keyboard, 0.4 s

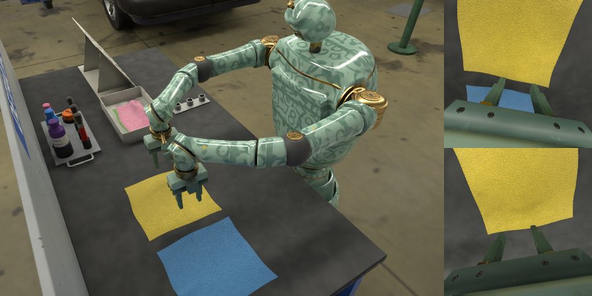R -195 807 873, -1 100 0, -87 -1 -49, 52. L -97 807 696, 1 100 0, 88 -1 48, 52. Base. Camera 885, 0 65 76, 100 0 0

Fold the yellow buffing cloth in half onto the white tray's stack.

R> r1 L> a1 r1
